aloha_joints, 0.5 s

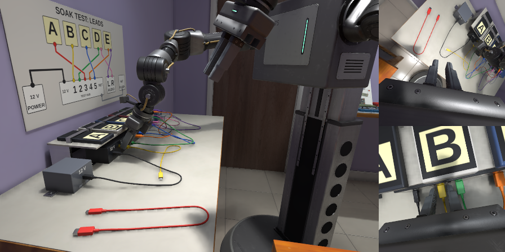R joints 84 2 -112 64 -69 -26 3, 667 -120 39, 44 -24 -87, -47 -88 0, 25. L joints 127 49 -115 129 -56 1 -6, 504 234 304, 39 -29 -88, 0 -95 31, 17. Torso joints 733. Base. Camera 685 626 321, -31 -91 -29, -95 32 2
[2.212, 0.850, -2.014, 2.247, -0.981, 0.009, -0.097, 0.16, 1.460, 0.031, -1.950, 1.115, -1.202, -0.455, 0.046, 0.22, 0.733, 0.000, 0.000, 0.000]

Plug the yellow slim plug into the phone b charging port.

[2.213, 0.851, -2.014, 2.249, -0.981, 0.009, -0.096, 0.16, 1.490, 0.041, -1.929, 1.201, -1.254, -0.470, 0.094, 0.19, 0.733, 0.000, 0.000, 0.000]
